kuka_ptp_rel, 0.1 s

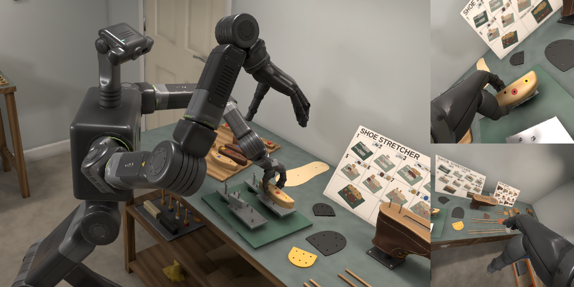R joints 129 48 -64 82 -94 115 -147, 423 -307 578, 0 0 -100, 100 0 0, 96, tips 15 -12 123, 21 106 124, 4 106 125, -13 107 122, -28 104 102. L joints 89 25 -99 96 50 -89 106, 536 108 110, 0 0 -100, -86 -51 0, 36, tips 15 -22 124, 23 -72 125, 7 -73 125, -10 -42 56, -22 -42 51. Torso joints 303. Base. Camera 212 -1266 1022, 7 88 -47, 100 -5 6

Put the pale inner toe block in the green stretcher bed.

L: PTP_REL {A1 -0.20, A2 0.35, A3 -0.03, A4 0.69, A5 -0.70, A6 0.24, A7 0.76}
L: GRIP(20.8)
